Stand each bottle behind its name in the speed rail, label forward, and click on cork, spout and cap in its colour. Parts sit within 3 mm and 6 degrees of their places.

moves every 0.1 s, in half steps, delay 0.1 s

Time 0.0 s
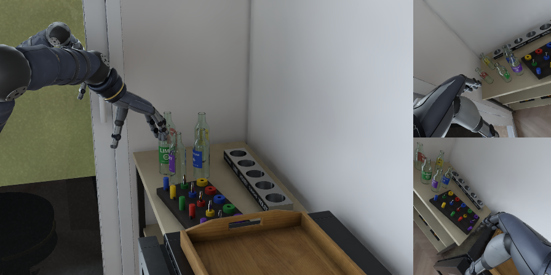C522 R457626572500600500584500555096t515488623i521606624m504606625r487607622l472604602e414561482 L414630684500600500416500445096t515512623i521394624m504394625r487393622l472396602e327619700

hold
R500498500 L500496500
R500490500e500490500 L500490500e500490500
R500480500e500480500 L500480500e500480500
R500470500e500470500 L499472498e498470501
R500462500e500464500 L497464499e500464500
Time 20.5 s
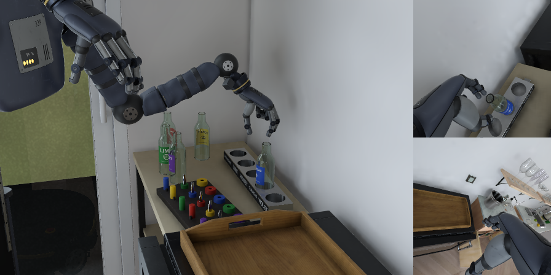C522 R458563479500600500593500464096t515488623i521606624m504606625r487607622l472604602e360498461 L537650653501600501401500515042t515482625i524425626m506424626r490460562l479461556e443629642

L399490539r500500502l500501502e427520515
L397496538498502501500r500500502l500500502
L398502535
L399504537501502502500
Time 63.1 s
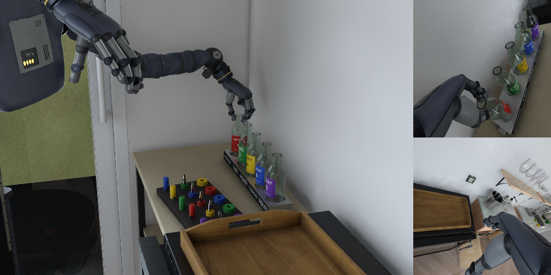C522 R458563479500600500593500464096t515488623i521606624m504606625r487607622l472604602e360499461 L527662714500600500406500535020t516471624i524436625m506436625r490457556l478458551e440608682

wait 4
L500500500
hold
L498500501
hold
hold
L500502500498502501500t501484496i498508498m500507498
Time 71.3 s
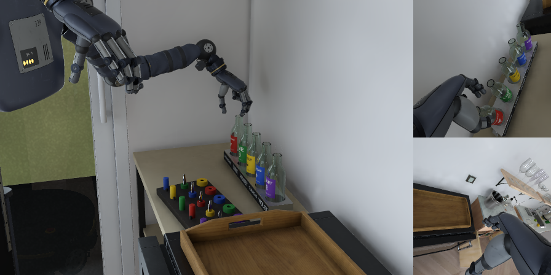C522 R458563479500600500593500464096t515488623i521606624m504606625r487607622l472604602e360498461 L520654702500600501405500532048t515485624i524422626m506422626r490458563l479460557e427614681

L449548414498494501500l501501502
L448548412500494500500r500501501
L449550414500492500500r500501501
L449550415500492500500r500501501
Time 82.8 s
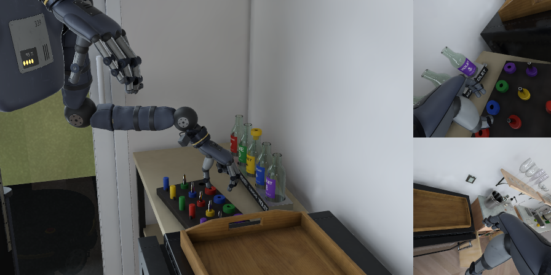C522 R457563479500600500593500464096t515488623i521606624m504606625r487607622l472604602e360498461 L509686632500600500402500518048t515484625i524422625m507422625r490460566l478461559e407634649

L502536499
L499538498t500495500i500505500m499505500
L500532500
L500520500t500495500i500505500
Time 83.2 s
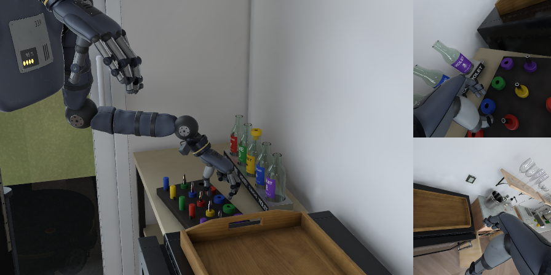C522 R458563479500600500593500464096t515488623i521606624m504606625r487607622l472604602e360498461 L509693631500600500402500519043t515482625i524424625m506424625r490460566l478461559e407635648

Lt500495500i500505500m500504500
L500502500i500505500m500504500
Lt500496500i500505500m500504500
Lt500495500i500505500m500504500
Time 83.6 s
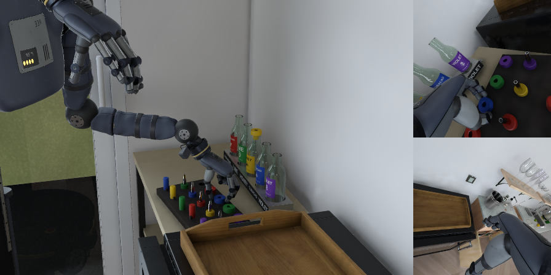C522 R457563479500600500593500464096t515488623i521606624m504606625r487607622l472604602e360498461 L509695631500600500402500519032t515477625i524431625m506429625r490460566l478461559e408635647

Lt500498500i500505500m500504500
Lt500500499i500499500m500504500
Lt501485496i499506498m500505498r500500499
Lt503470490i498512496m500510496r500500497l501500497
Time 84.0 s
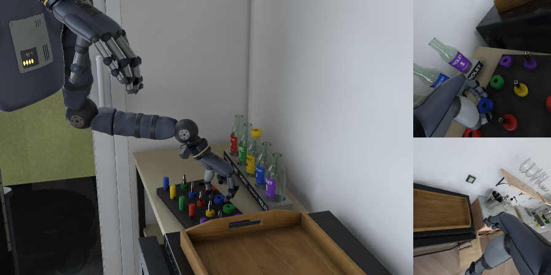C522 R457563479500600500593500464096t515488623i521606624m504606625r487607622l472604602e360498461 L509695631500600500402500519030t515477625i524432626m506432625r490460566l478461559e408635647

Lt503466488i498516495m500513494
Lm500514494r500500497
L500500500t503468488i497517495m499515494r500500497l501500498
Ll500500498
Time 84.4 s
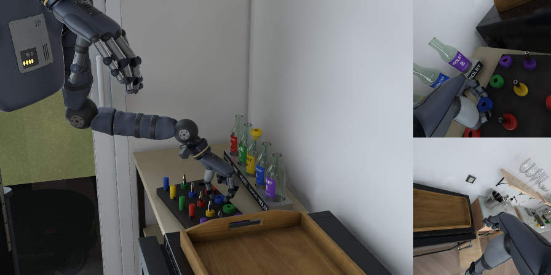C522 R457563479500600500593500464096t515488623i521606624m504606625r487607622l472604602e360498461 L509695631500600500402500518026t515474624i525433625m507432625r490460562l479461556e408635647

L500492500t504466487m499516494r500500497l500500498
L500476500t504466486i498518494m500516493r500500497l500500498
L501456502t504465486l500499498
L501438504m500517493r500499498l500499498
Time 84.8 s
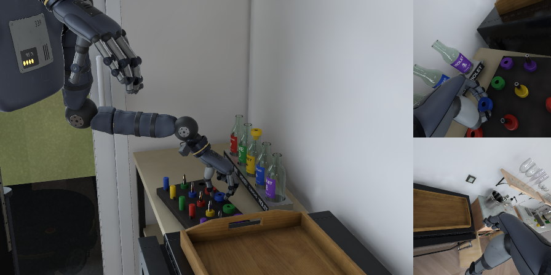C522 R458563479500600500593500464096t515488623i521606624m504606625r487607622l472604602e360498461 L509692631500600500402500518026t515473624i524433625m506432625r491460559l479461554e407635648

L508422504t504464485i496519493l500499498
L515408508
L528404514r499499499l500499499
L538406521
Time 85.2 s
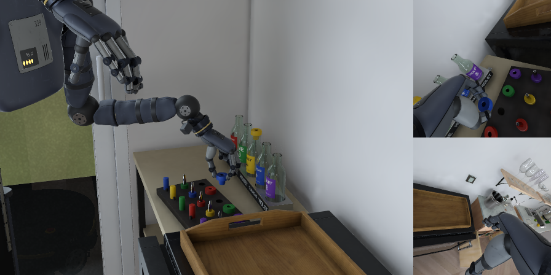C522 R457563479500600500593500464096t515488623i521606624m504606625r487607622l472604602e360498461 L511675633500600500402500518026t515473624i524434625m507432625r491459557l478459552e409634651

L550416526
L563426532r500499499
L572438540
L579446542
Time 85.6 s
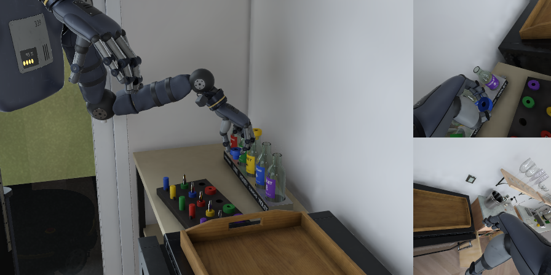C522 R457563479500600500593500464096t515488623i521606624m504606625r487607622l472604602e360498461 L523657639500600500402500519026t515473624i523434625m507432625r490458556l478459551e422631656

L581456541
L579462542
L566474535
L548488526
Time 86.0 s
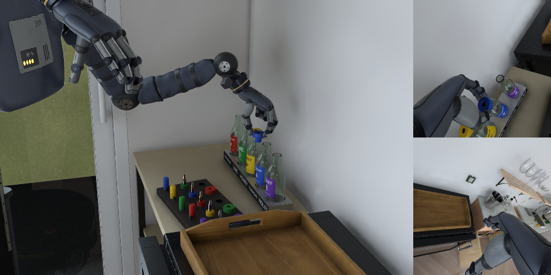C522 R458563479500600500593500464096t515488623i521606624m504606625r487607622l472604602e360498461 L540648648500600500402500519026t515473624i523434625m507432625r490458556l478459551e439624660

L528498514
hold
L501500502
hold
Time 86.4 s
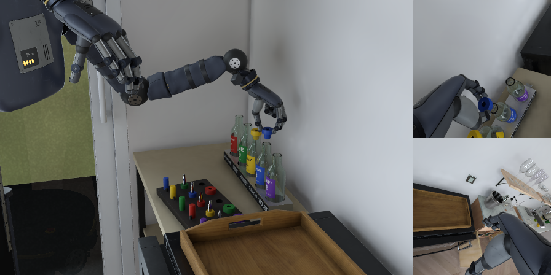C522 R458563479500600500593500464096t515488623i521606624m504606625r487607622l472604602e360498461 L545648650500600500402500519026t515473624i523434625m507432625r490458556l478459551e446621660

hold
L497506499
L495514497e492508490
L497518497
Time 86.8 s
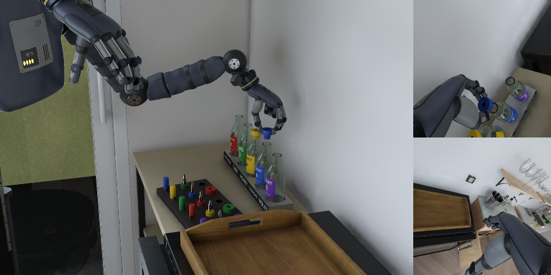C522 R458563479500600500593500464096t515488623i521606624m504606625r487607622l472604602e360498461 L545649650500600500402500518026t515473624i523434625m507432625r490458556l478459551e445621660

L497516499
L499516498
L500516500
L500518500
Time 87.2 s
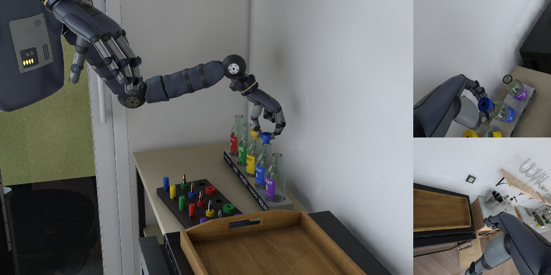C522 R457563479500600500593500464096t515488623i521606624m504606625r487607622l472604602e360498461 L544652650500600500402500519026t515473624i523434625m507432625r490458556l478459551e444623658

L500522500
L500522500i498518494m499518492r500499499
L498522501
L498518501499500503500
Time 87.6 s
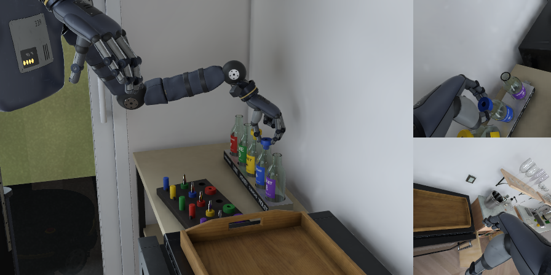C522 R458563479500600500593500464096t515488623i521606624m504606625r487607622l472604602e360498461 L544656650500600500402500518026t515474624i524434625m506432625r490457556l478459551e443623658

L496524501
L498530501
L496534501
L496538501500502506500m499516494
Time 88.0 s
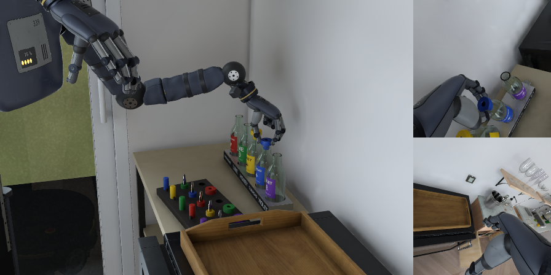C522 R457563479500600500593500464096t515488623i521606624m504606625r487607622l472604602e360498461 L544657650501600499402501518025t515474624i524434625m506433624r490457556l478459551e443623658

L496542501
L496544501
hold
hold
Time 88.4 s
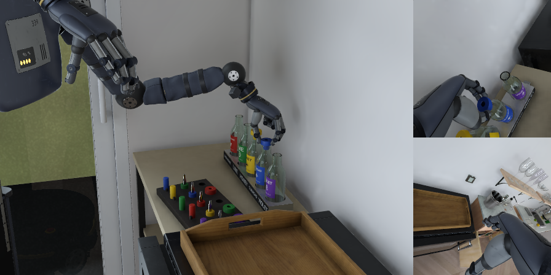C522 R456563478500600500593500464096t515488623i521606624m504606625r487607622l472604602e360498461 L544657650501600500402501519025t515474624i524434625m506433624r490457556l478459551e444623658

L496530501500500506500
L498518501501500504500
L498510501501500502500
L498504501t503472490i498514496m500512496
L500502500t501490498i499505499m500505499
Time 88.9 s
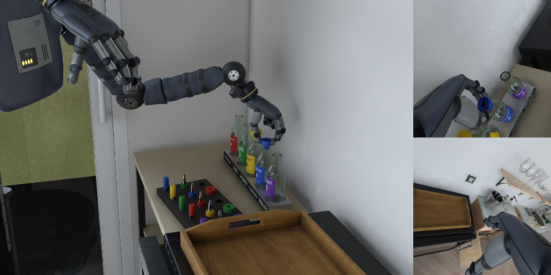C522 R457563479500600500593500464096t515488623i521606624m504606625r487607622l472604602e360498461 L544657650501600500402501519025t515473624i524434625m506432624r490457556l478459551e443623658

L500502500500500500500t500501500i500499500m500499500
Lt500502500i500498500m500498500
L498500501t500499500i500501500m500500499
L500486500t500500499i500500499m500500499
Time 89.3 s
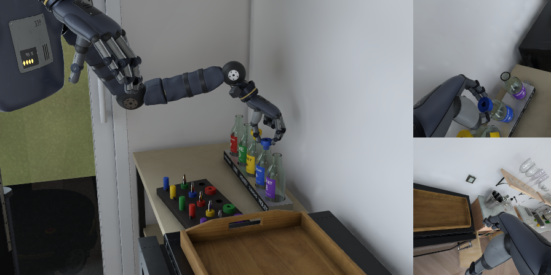C522 R457563479500600500593500464096t515488623i521606624m504606625r487607622l472604602e360498461 L544657650501600500402501519030t515476624i524432625m506430625r490457556l478459551e443624658

L499472498t500507500i500494500m500494500r500501501l500500501
L496466487t500511500i499488500m500488501r500502504l500500503
L486474471i499490500m500491501r500501504l500501503
L474492445t500504500i500496500m500497500r500501507l501502505
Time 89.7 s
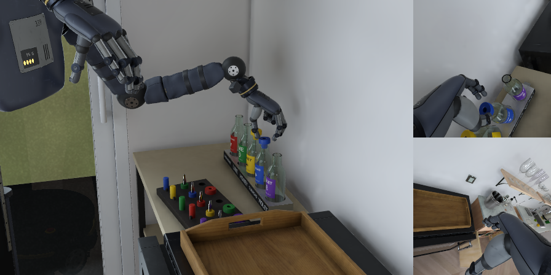C522 R458563479500600500593500464096t515488623i521606624m504606625r487607622l472604602e360498461 L544652649501600500402501519041t515481624i524426625m506425625r490458557l478459552e443623658

L466508427t500499500r500501505
L462520416i500501500r500500504l500500503
L461526412r500500502l500500502
L459530412r500500502l500500502
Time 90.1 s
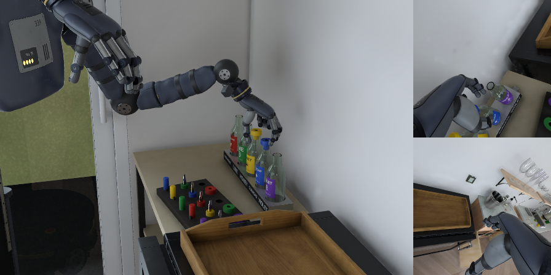C522 R457563479500600500593500464096t515488623i521606624m504606625r487607622l472604602e360498461 L537653635501600500402501519048t515485624i524422625m506422625r490459564l478460557e439627653

L460534414
L463542417
L465552423e464522448
L470564432e465518457
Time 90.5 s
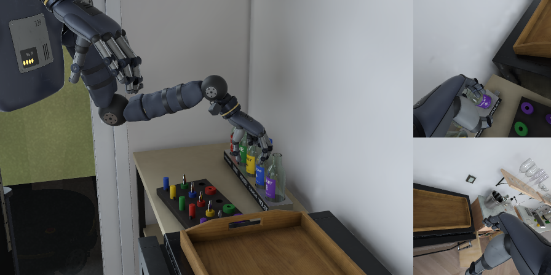C522 R457563479500600500593500464096t515488623i521606624m504606625r487607622l472604602e360498461 L529660617500600500402500519047t515484624i524422625m506422625r490459565l478460559e431632645

L475574441e475508487
L482580457e483504499
L487580473e485504492
L491566486e491504490
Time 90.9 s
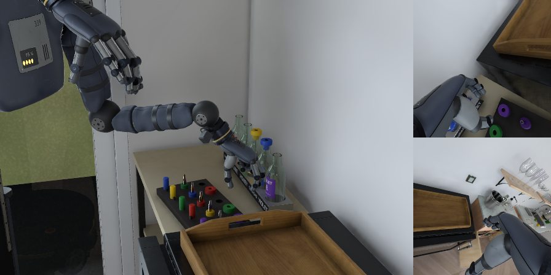C522 R457563479500600500593500464096t515488623i521606624m504606625r487607622l472604602e360498461 L523675604500600500402500519047t515484624i524422625m506422625r490459565l478460559e426635640

L496546495e499500503
L500524500e503498510
hold
hold
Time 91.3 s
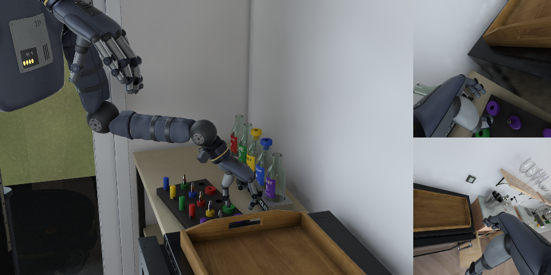C522 R458563479500600500593500464096t515488623i521606624m504606625r487607622l472604602e360498461 L522686602500600500402500519047t515484624i524422625m506422625r490459565l478460559e425635639

L500498500
hold
hold
L500510500
L500522500
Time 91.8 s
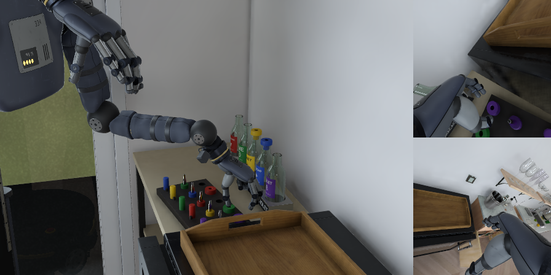C522 R457563479500600500593500464096t515488623i521606624m504606625r487607622l472604602e360498461 L522686602500600500402500519047t515484624i524422625m506422625r490459565l478460559e425635640

L498532501
L500538500t500496500i500504500m500503500
L499534498t500495500m500504500
L499524498500498500500t500495500i500504500m500504500
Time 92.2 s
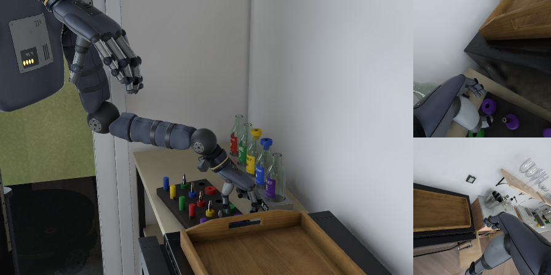C522 R457563479500600500593500464096t515488623i521606624m504606625r487607622l472604602e360498461 L522693602500600500402500519044t515483624i524424625m506423625r490459565l478460559e425635639

L500514500t500496500i500504500m501504500
Lt500496500i500504500m501504500
Lt500496500i500504500m500504500
Lt500496500i500504500m500504500
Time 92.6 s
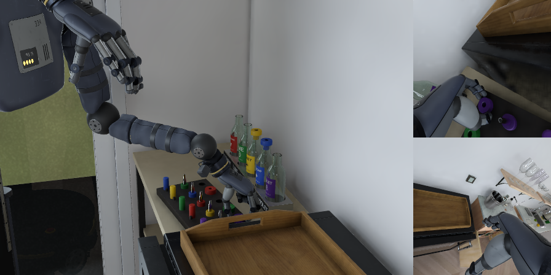C522 R457563479500600500593500464096t515488623i521606624m504606625r487607622l472604602e360498461 L522695602500600500402500518034t515477624i524429625m507428625r490459565l478460559e425635637

Lt500496500i500504501m500504501
Lt500501500i500504500m500504500
Lt500492498i500503499m500502499
Lt502477493i499509497m499508496r500500498l501500498
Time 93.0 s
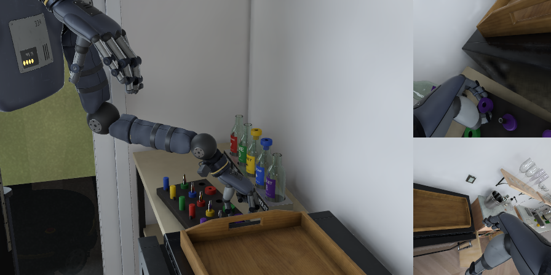C522 R457563479500600500593500464096t515488623i521606624m504606625r487607622l472604602e360498461 L522695602500600500402500518030t515477625i524433626m506432625r490459565l478460559e425635637

Lt504464486i498514495m499513494r500500497
Lt504463485i497517494m499516493l501500497
Li497519494m500517493r500500497
Lr500500497l500500498
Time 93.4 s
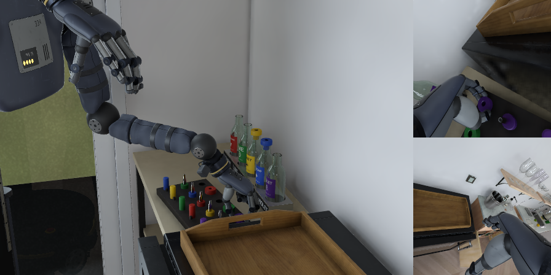C522 R457563479500600500593500464096t515488623i521606624m504606625r487607622l472604602e360498461 L522695602500600500402500518026t515473624i524432625m505432624r490459563l479460556e425635637

Ll500500498
Lr500500497l500499498
L500492500
L500476500r500499497l500499498
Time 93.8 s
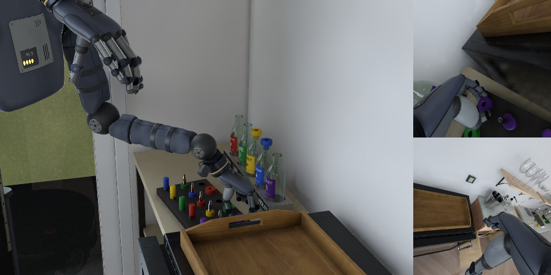C522 R458563479500600500593500464096t515488623i521606624m504606625r487607622l472604602e360498461 L522695602500600500402500518026t515473624i524433625m506432624r490460559l479460554e425635638

L501458502
L501440502
L506422504r499499499l500499498
L512410511
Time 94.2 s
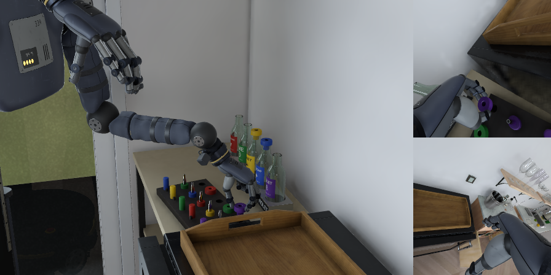C522 R458563479500600500593500464096t515488623i521606624m504606625r487607622l472604602e360498461 L522685603500600500402500518026t515473624i524433625m506432624r490459557l478459552e425635639

L521404518
L528408529r500499499
L538416538
L549424547
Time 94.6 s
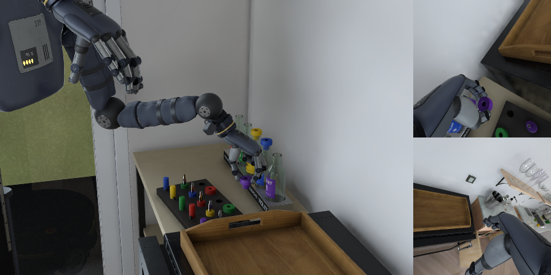C522 R457563479500600500593500464096t515488623i521606624m504606625r487607622l472604602e360498461 L527665607501600500402501518026t515473624i524433625m506432624r490458556l478458551e430633643

L557434553
L563446559
L564456561
L562462560
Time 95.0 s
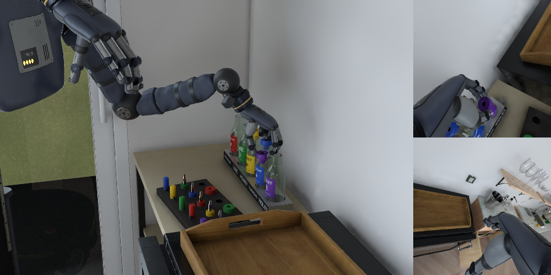C522 R458563479500600500593500464096t515488623i521606624m504606625r487607622l472604602e360498461 L540652619500600500402500518026t515473624i524433625m506432624r490457556l478458551e442628648

L552472550
L538486538
L522498522
hold
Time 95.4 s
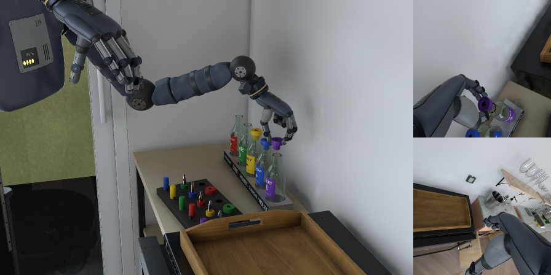C522 R458563479500600500593500464096t515488623i521606624m504606625r487607622l472604602e360498461 L550648629500600500402500518026t515473624i524433625m506432624r490457556l478458551e451622651

hold
hold
hold
L497508499
